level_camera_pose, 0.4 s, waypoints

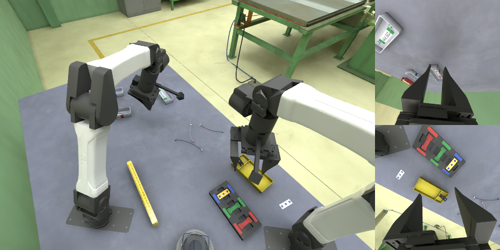R 178 504 266, 1 100 -2, -99 2 14, 75. L -149 546 578, -37 91 18, -28 8 -96, 30. Camera 642, 0 76 65, 100 0 0
R544626316501600498401502514075 L463637394463591518472508404030

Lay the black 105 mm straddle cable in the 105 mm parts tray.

R544626316501600498401501514075 L498640388468587537439511421030
